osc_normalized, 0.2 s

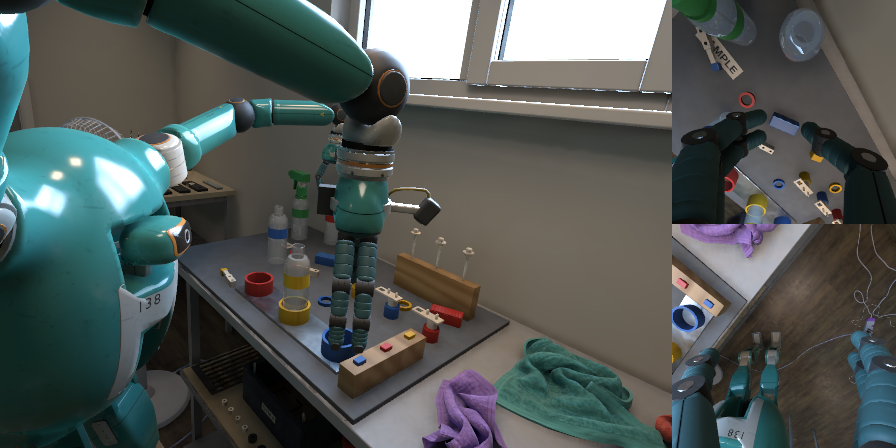R 477 -200 285, 0 0 -100, 0 -100 0, 126, tips 0 -75 146, 12 74 147, -12 74 147. L 400 610 224, -3 -1 -100, 99 10 -3, 34, tips 0 26 146, 12 -25 147, -12 -25 147. Base. Camera 470 -616 510, -4 95 -31, 99 7 8

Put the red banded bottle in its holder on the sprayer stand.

[0.000, 0.000, 0.000, 0.000, 0.000, 0.000, -1.00, 0.000, 0.000, 0.000, 0.000, 0.000, 0.000, 0.000, 0.000, 0.000, 0.026, 0.285, -0.010, -0.013, 0.005, 0.230, 0.46, 0.000, 0.000, 0.000, 0.000, 0.000, 0.000, 0.000, 0.000, 0.000, 0.000, 0.000, 0.000]
